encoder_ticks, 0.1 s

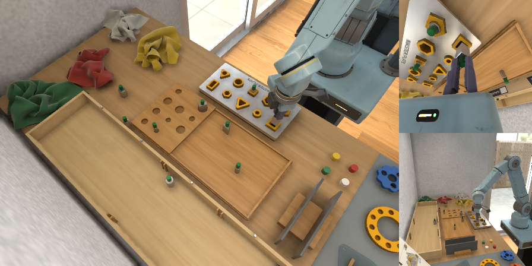R joints -9 20 -8 121 -7 46 21, 467 20 95, -1 1 -100, 58 81 0, 11. Torso joints 456. Base. Camera 918 157 737, -35 -36 -87, -68 73 -3
1945,2280,1956,3422,1973,2576,2284,11,456,0,0,2048

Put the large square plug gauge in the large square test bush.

1947,2280,1957,3427,1975,2572,2283,0,456,0,0,2048
